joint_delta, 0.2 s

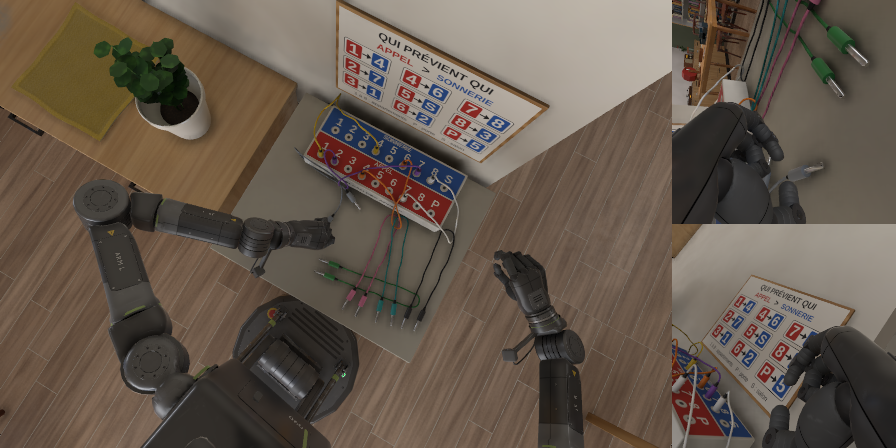R joints 99 46 -123 69 38 52 56, 611 -172 197, 33 72 -60, 25 55 80, 10, tips 17 29 106, 18 65 108, 6 43 74, -10 41 66, -21 39 60. L joints 74 69 -97 129 34 -36 2, 423 200 44, 50 17 -85, -32 95 0, 11, tips 17 -29 106, 17 -65 108, 6 -44 74, -9 -40 66, -21 -39 59. Torso joints 271. Base. Camera 339 71 1050, 12 10 -99, 64 -77 0

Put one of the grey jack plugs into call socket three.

R499500500499500501500501t500500500i499500500m500500500r500500500l499500500 L523453512490484424583501t500500500i500500500m500500500r500500500l500500500 B500500500
